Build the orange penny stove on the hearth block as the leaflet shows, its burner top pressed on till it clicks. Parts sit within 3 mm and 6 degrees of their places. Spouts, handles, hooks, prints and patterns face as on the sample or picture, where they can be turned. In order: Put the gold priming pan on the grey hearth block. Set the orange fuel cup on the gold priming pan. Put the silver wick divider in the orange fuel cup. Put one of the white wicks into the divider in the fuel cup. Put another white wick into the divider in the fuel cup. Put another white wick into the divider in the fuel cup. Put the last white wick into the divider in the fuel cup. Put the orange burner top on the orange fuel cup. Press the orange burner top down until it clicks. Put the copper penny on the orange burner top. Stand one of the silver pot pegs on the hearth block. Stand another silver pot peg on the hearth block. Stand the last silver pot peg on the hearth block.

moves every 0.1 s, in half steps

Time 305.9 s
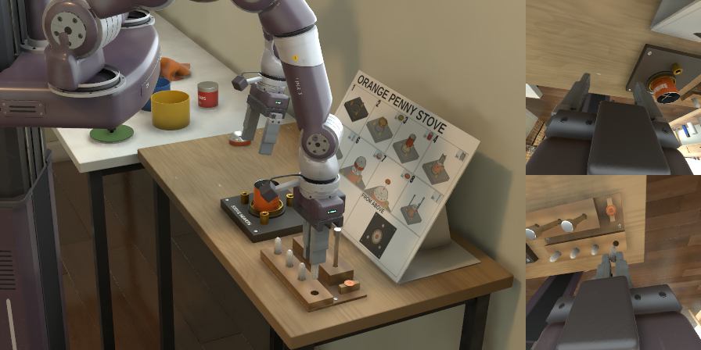C526 R525695571500600500543500410012e498574577 L497694685478597488544499410080e485573691

R475450586 L479514609510500488500
R469464599 L480514611510500488500
R468474603 L479514609510500486500
R468478605 L479514609510500486500
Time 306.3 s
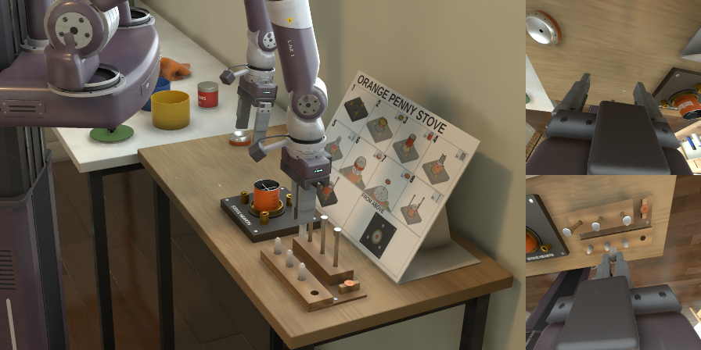C526 R520687590500600499543499410012e495564592 L493697708487599493544499410080e481574706

R466482606 L479516609510500486500
R467486608 L479518609510500486500
R467488608 L478518604508500488500
R466488606 L481520595508500490500
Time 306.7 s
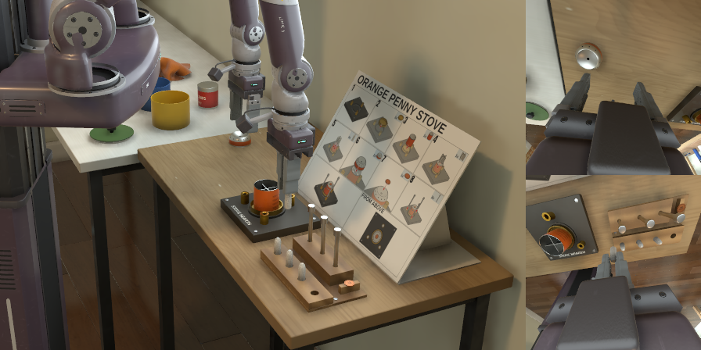C526 R514683613500600499543499410012e491560608 L489701730497600497544499410080e475577721

R466488604 L485524572
R468492605e485498541 L489528549504500497500e485534527
R470496603e471504572 L494526525
R469500597500500500500e470506570 L497522509
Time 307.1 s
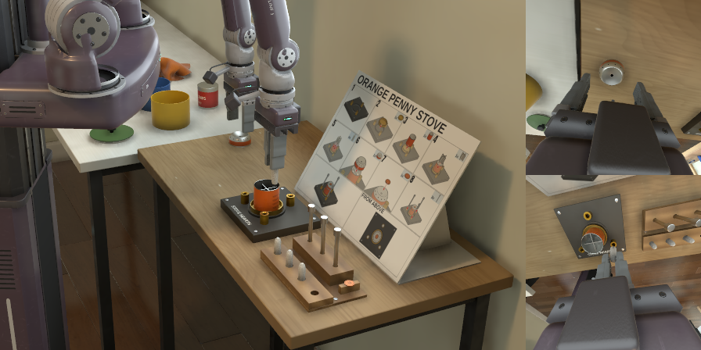C526 R508682635500600500543500410012e485559624 L487707741500600499544499410080e471583728

R476506578 L498510500
R482514556 L498502498502500500500
R489520530
R496520509
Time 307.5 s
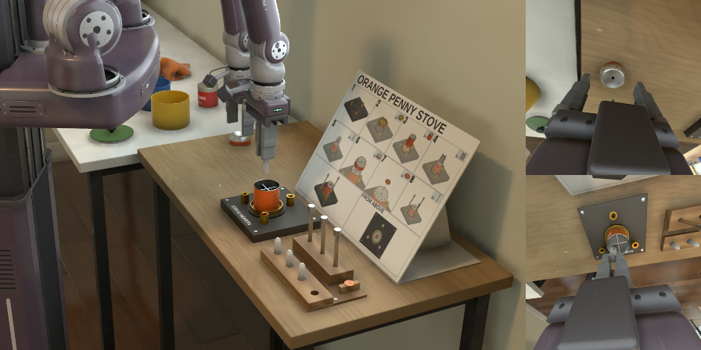C526 R504684648500600499543500410012e482563633 L487709741500600500544500410080e472584728

R498514498
hold
hold
hold
hold
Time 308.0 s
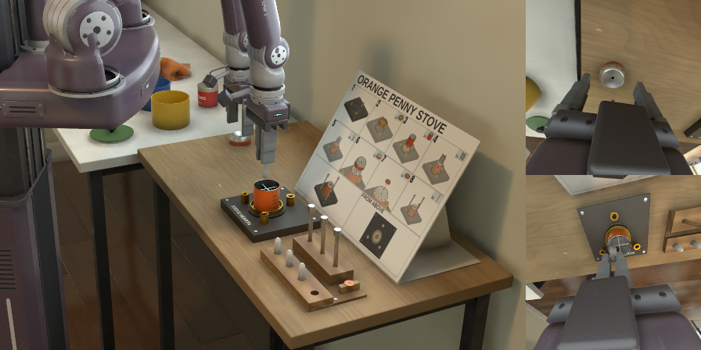C526 R504686648500600500543500410012e483564633 L487709741500600500544500410080e472584728

hold
L499498496
hold
hold
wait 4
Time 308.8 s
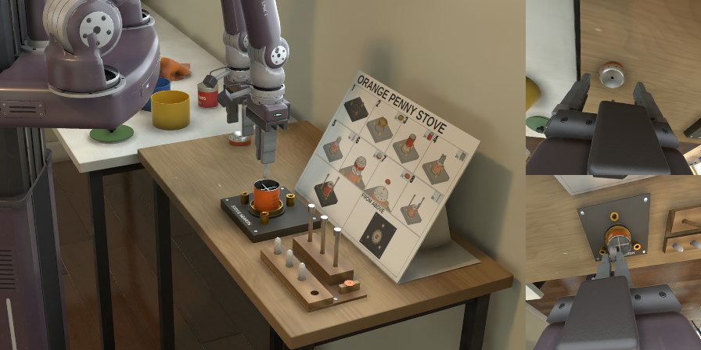C526 R504686648500600500543500410012e483564633 L487709741500600500544500410080e472584728

R506506497
R512512498
R510522498
R504530497
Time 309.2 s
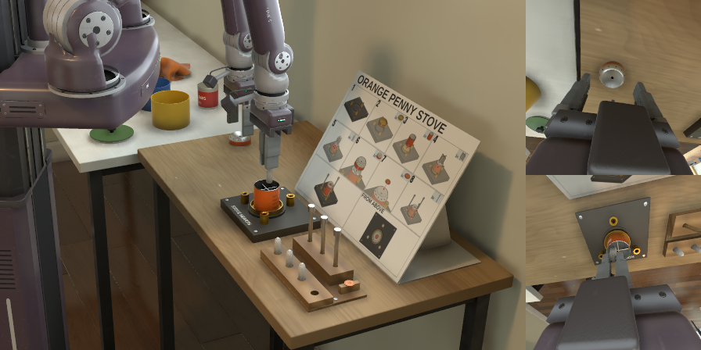C526 R506690648499600500543500410012e484567633 L487709741500600500544500410080e472584728

R500536498
R498536498
R498530498
R497522496
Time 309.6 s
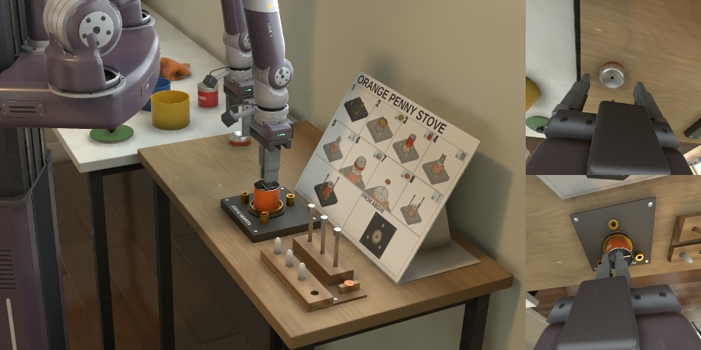C526 R506697648499600500543500410012e487574635 L487709741500600500544500410080e472584728

R498510498
R498502498
hold
hold
R498498498500500500516
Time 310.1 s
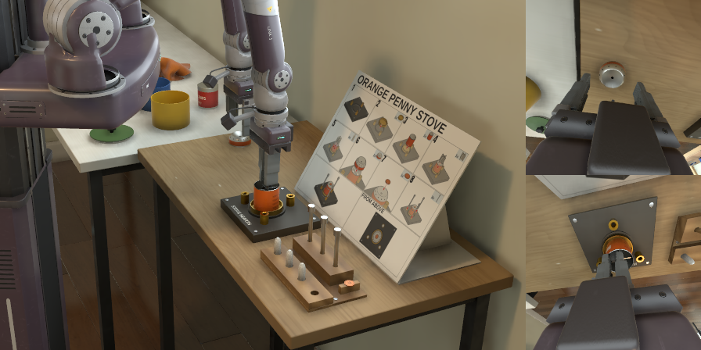C526 R506698648500600500543500410012e487575635 L487709741500600500544500410080e472584728

hold
hold
hold
R499492496
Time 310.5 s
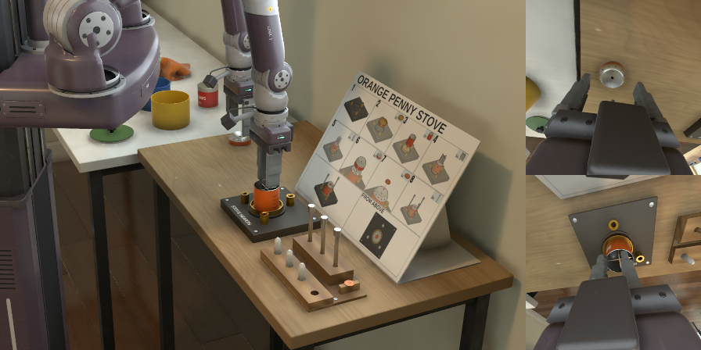C526 R506698648499600500543500410028e487575635 L487709741500600500544500410080e472584728

R499480494
R504474477
R509474450
R516482422
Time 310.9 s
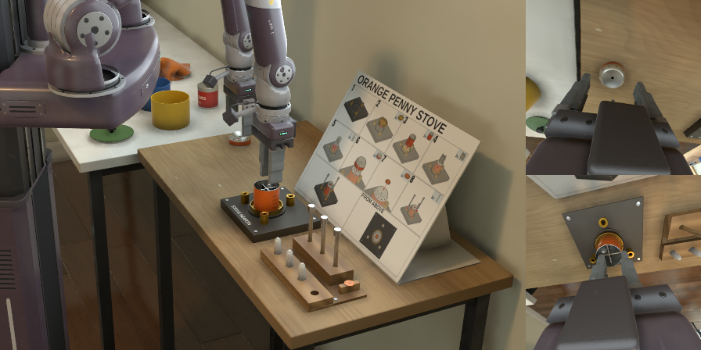C526 R508693641500600500543500410028e487571631 L487709741500600500544500410080e472584728

R519494403
R521504392
R523508390
R523510390
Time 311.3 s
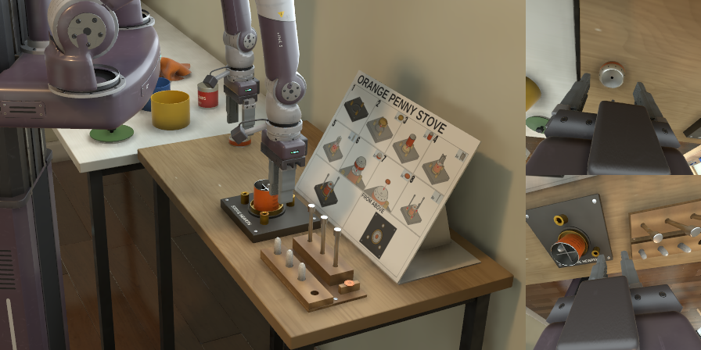C526 R513694619499600500543501410028e494570616 L487709741500600500544500410080e472584728

R523514390
R523516390
R523516390
R521518392500502498500
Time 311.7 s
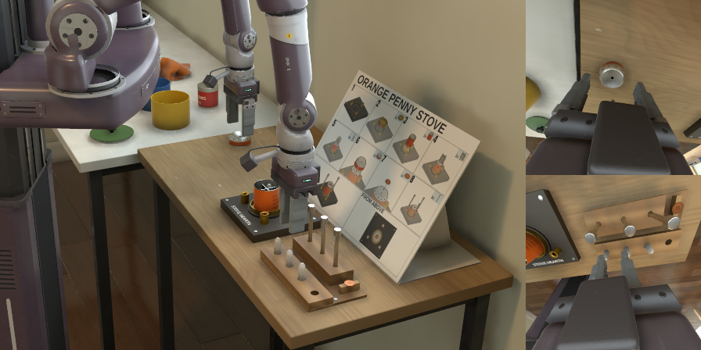C526 R517698596499600500543501410028e498573598 L487709741500600500544500410080e472584728

R522522398
R518526411
R512530435
R507530460
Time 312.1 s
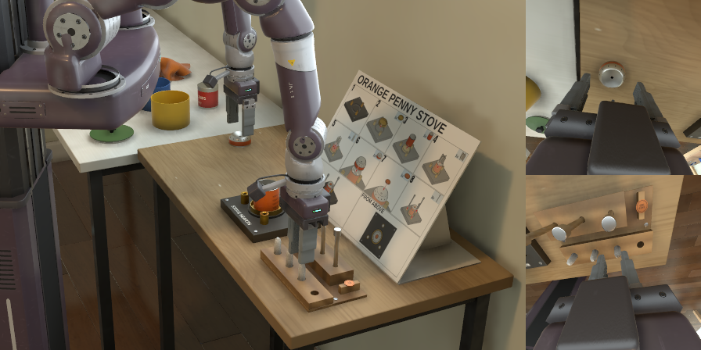C526 R521704580500600501542501409028e500579584 L487709741500600500544500410080e472584728

R503528483
R499520496
hold
hold
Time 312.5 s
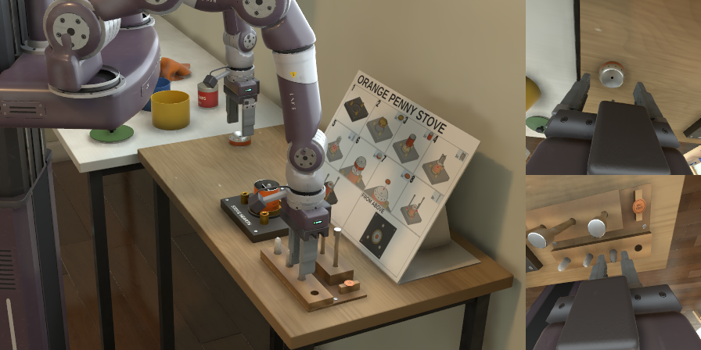C526 R521707579500600500542500409028e501583582 L487709741500600500544500410080e472584728

hold
hold
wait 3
R498496498500500500482
hold
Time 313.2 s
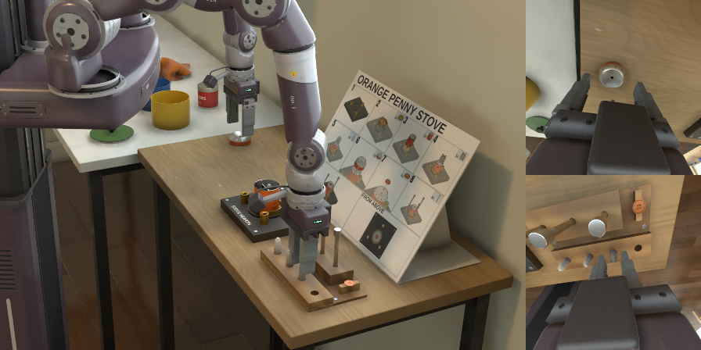C526 R521707579500600500542500409017e501583582 L487709741500600500544500410080e472584728

hold
R498500500
R498498500
R500486500
R498472498
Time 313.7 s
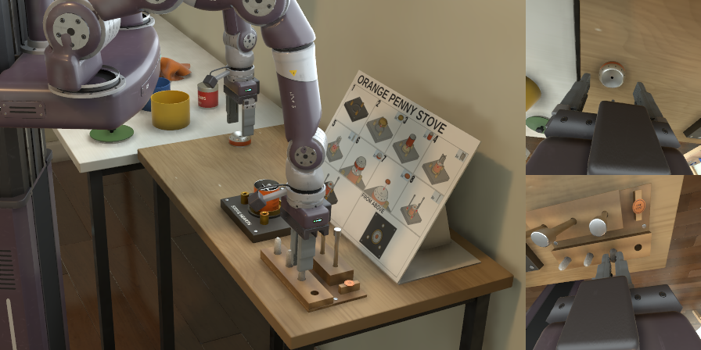C526 R521706579500600500542500409012e501582582 L487709741500600500544500410080e472584728

R496454501
R495442507
R489436530
R482438556
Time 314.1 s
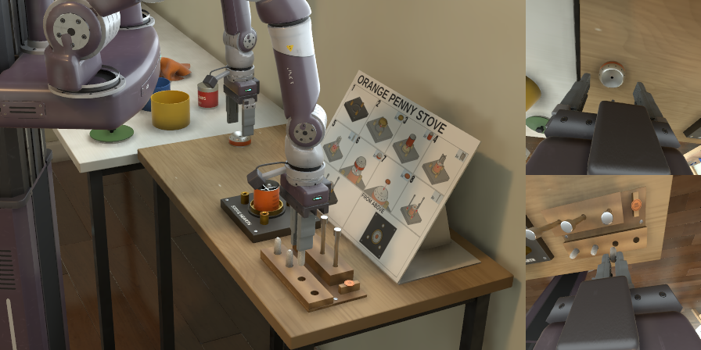C526 R520695581500600500542500409012e498572585 L487709741500600500544500410080e472585728

R474448580
R469462595
R468472601
R468476603
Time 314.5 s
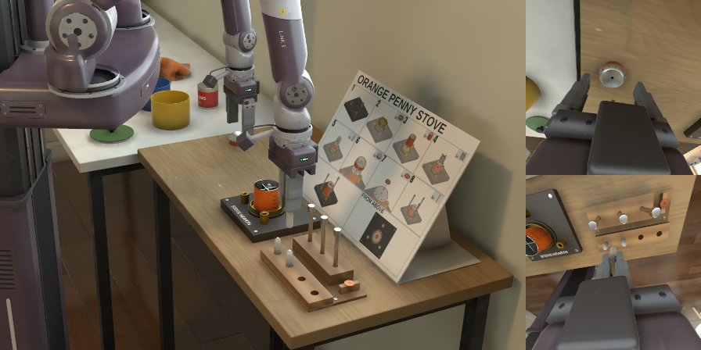C526 R515686600501600499542499409012e493562599 L487709741500600500544500410080e472585728

R466480604
R464484604
R466486604
R466488604
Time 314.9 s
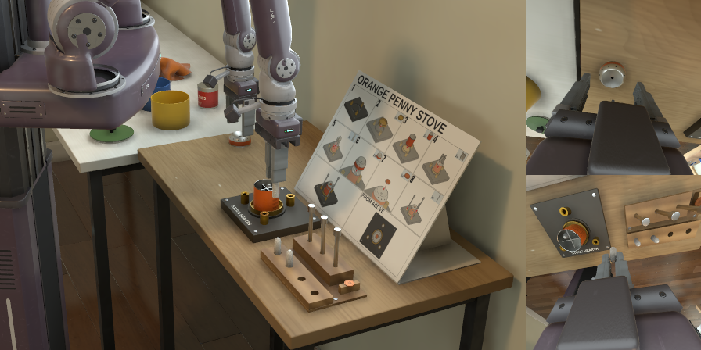C526 R508682622500600499542499409012e487559616 L487709741500600500544500410080e472585728

R467492599
R468498593
R473506576
R482514556
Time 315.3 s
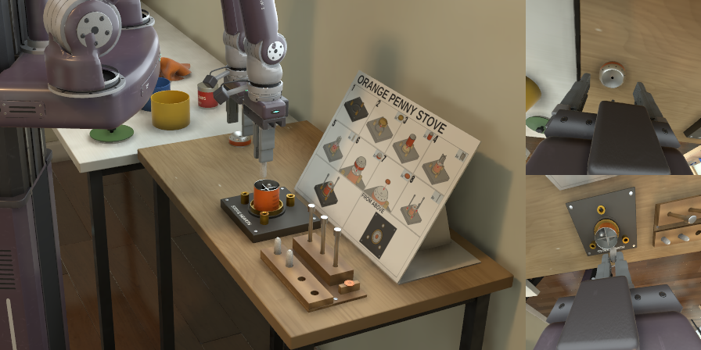C526 R503682642500600499542499409012e481559629 L487709741500600500544500410080e472584728

R491520528
R496520509
R498514500
hold
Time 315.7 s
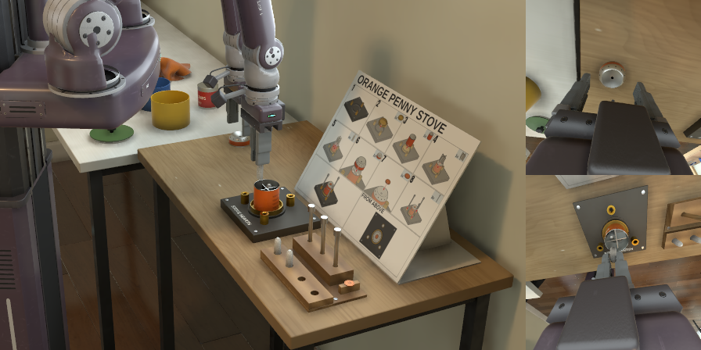C526 R502686646500600500542500409012e482563632 L487709741500600500544500410080e472584728

hold
hold
hold
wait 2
R497508496
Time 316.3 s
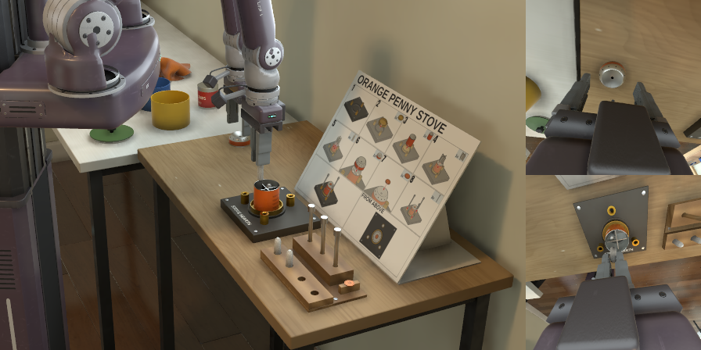C526 R502686646500600500542500409012e482563632 L487709741500600500544500410080e472584728

R497518496
R498528498
R498532498
R498534498
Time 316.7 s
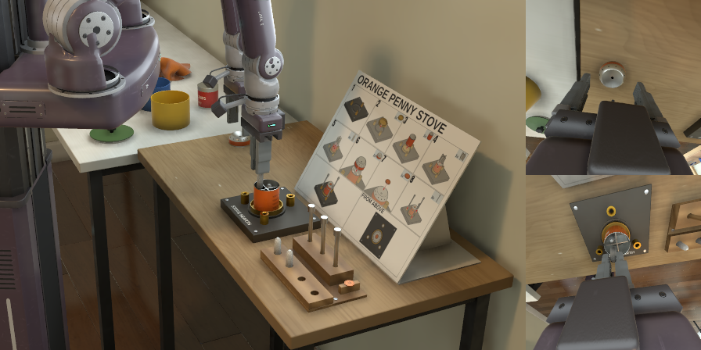C526 R502691646500600500542500409012e483568633 L487709741500600500544500410080e472584728

R498532498
R498526498
R497520496
hold
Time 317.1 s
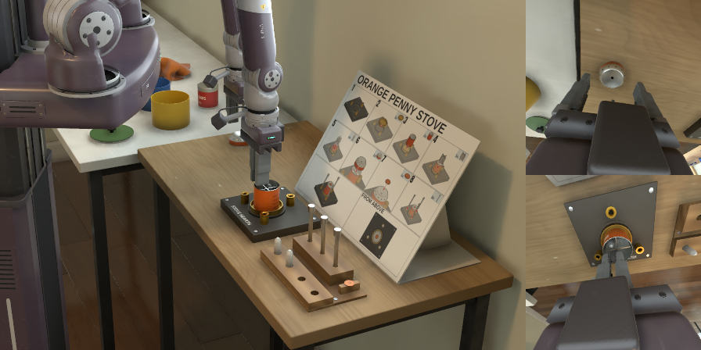C526 R502698646500600500542500409012e485573634 L487709741500600500544500410080e472584728

R498502498
hold
hold
R500498498500500500516
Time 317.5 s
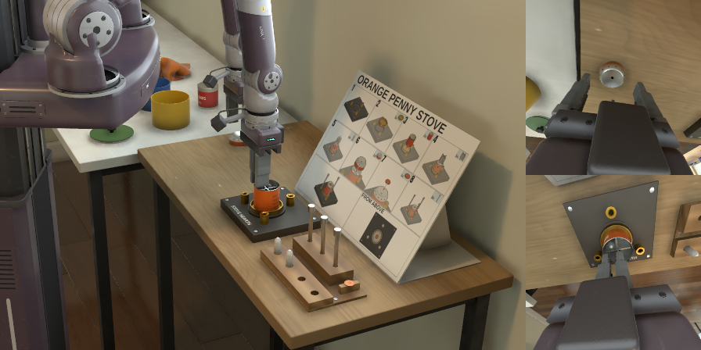C526 R501698646500600500542500409012e485574634 L487709741500600500544500410080e472584728

hold
hold
R498498498
R498496498
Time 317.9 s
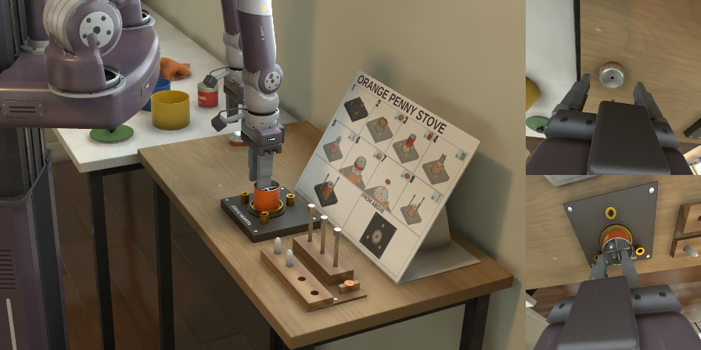C526 R502698646500600500542500409028e485574634 L487709741500600500544500410080e472584728

R497486496
R500476490
R508474466
R516476440
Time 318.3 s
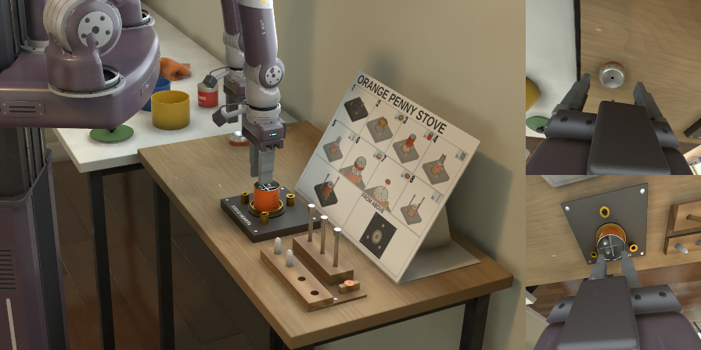C526 R503694641500600500542500409028e485570632 L487709741500600500544500410080e472584728

R521488415
R523502400
R525510394
R525514394
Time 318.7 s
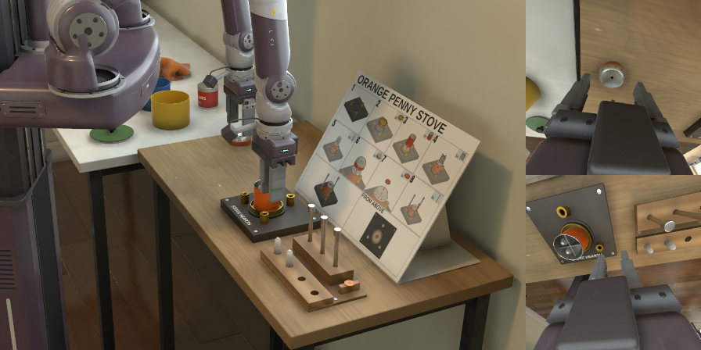C526 R508694621500600501542501409028e492569617 L487709741500600500544500410080e472584728

R525516394
R525518394
R524522398
R523526404
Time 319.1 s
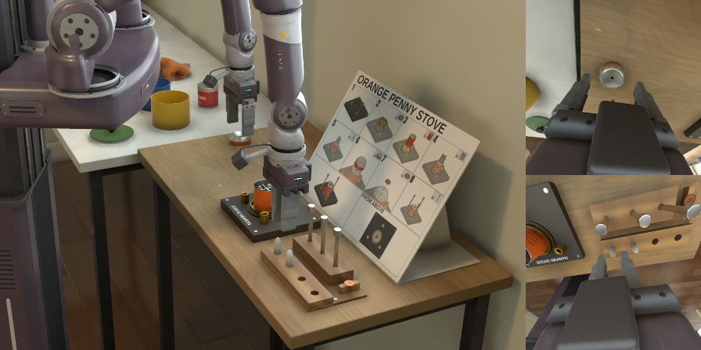C526 R514699599500600500542501409028e497573600 L487709741500600500544500410080e472584728

R517532424
R511534449
R505532473
R503524491
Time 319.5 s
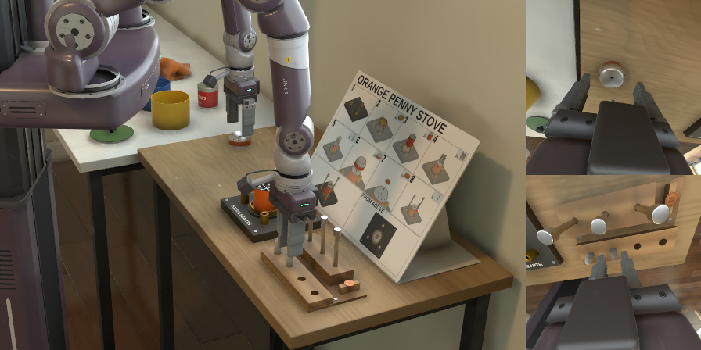C526 R516706590499600500542500409028e500580591 L487709741500600500544500410080e472584728

R498512498
hold
R498500498
hold
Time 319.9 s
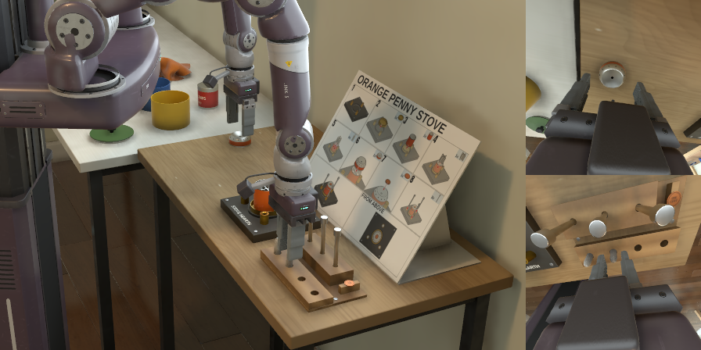C526 R516707590500600500542500409028e500581591 L487709741500600500544500410080e472584728

hold
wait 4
R498500498500498500482
hold
hold
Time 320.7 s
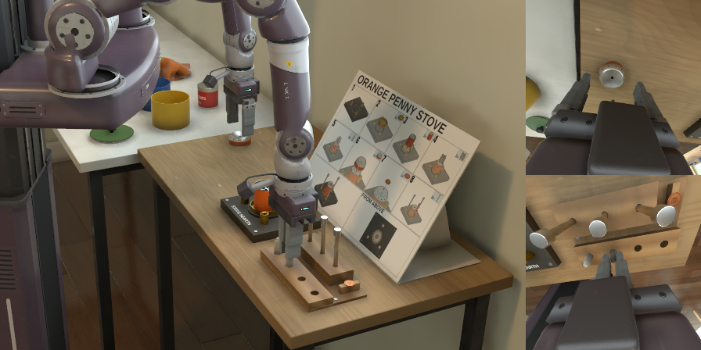C526 R516707590500600500543500410012e500582591 L487709741500600500544500410080e472584728

R498498498
R498496498
R498486498
R498474498
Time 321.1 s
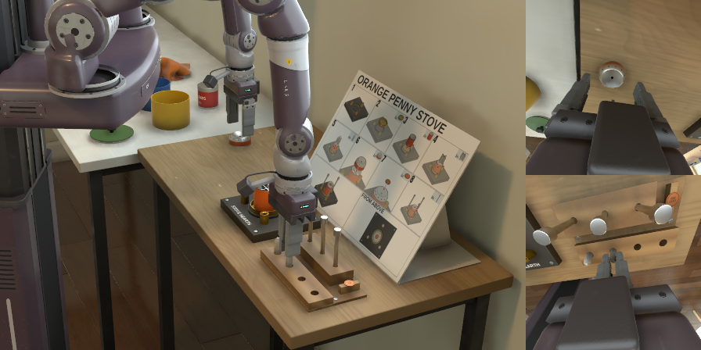C526 R516705590500600500543500410012e500581591 L487709741500600500544500410080e472585728

R498458500
R497446505
R494436525
R491434548
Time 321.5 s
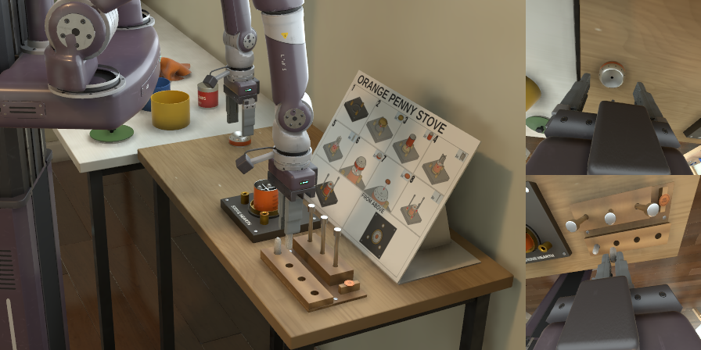C526 R515693594500600500543500410012e497571593 L487709741500600500544500410080e472585728

R489442573
R486456592
R483468599
R482474601
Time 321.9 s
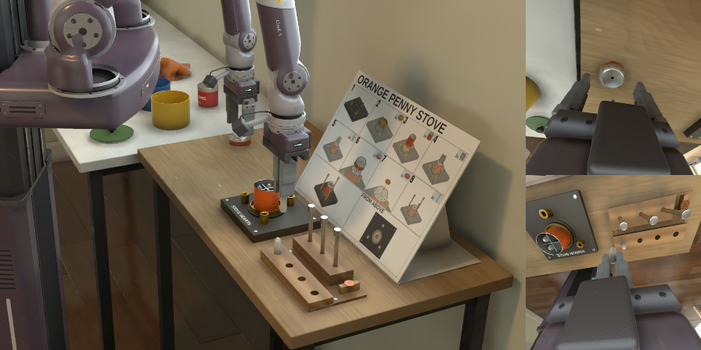C526 R513685613500600499543499410012e491562606 L487709741500600500544500410080e472585728

R483478605
R482482603
R483488597
R484494592
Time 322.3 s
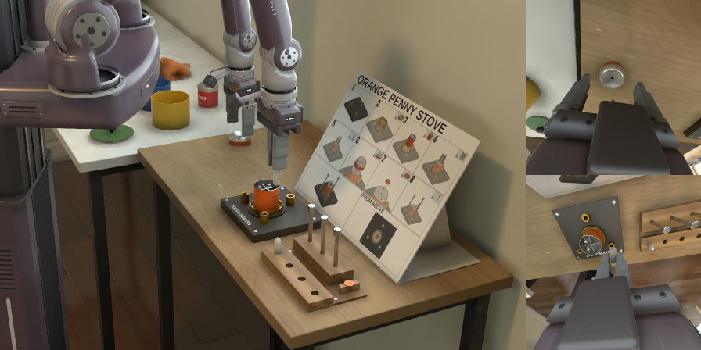C526 R510681634500600499543499410012e486560621 L487709741500600500544500410080e472584728

R487504574
R491516550
R494520525
R497520507
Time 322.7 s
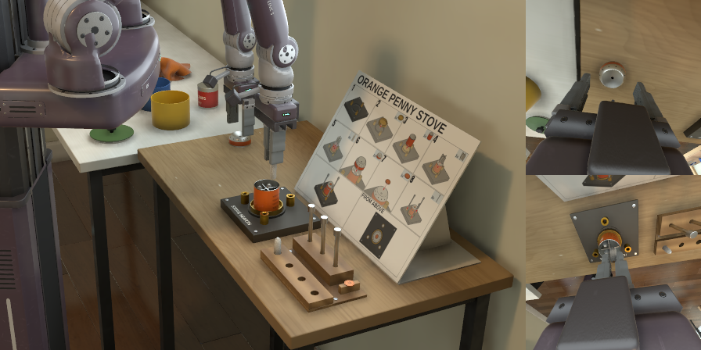C526 R508684644500600500543500410012e484563629 L487709741500600500544500410080e472584728

R498512498
R498504498
hold
hold
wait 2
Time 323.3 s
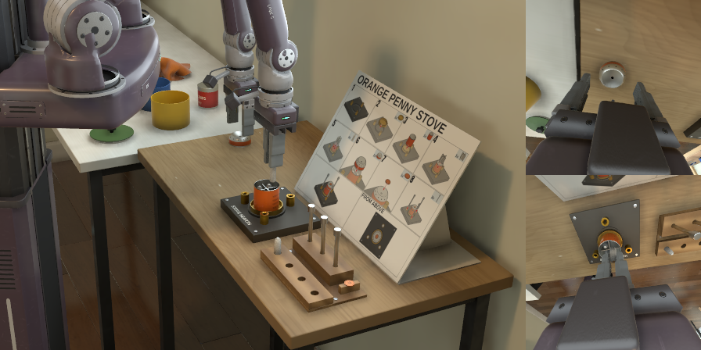C526 R508686643500600500543500410012e484565629 L487709741500600500544500410080e472584728

hold
R498508498
R500518498
R500526498
R498532498
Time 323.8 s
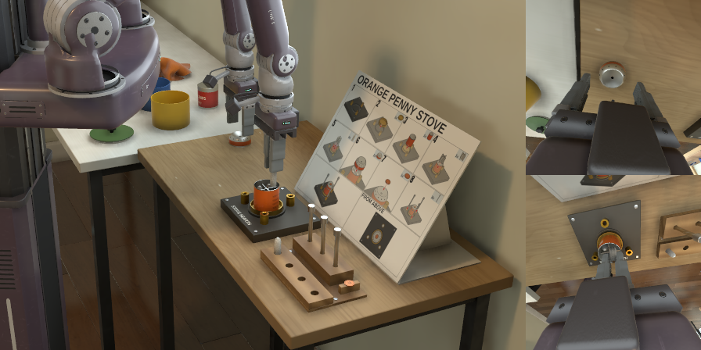C526 R508689643500600500543500410012e486568630 L487709741500600500544500410080e472584728

R498534498
R498532498
R498526498
R498520498
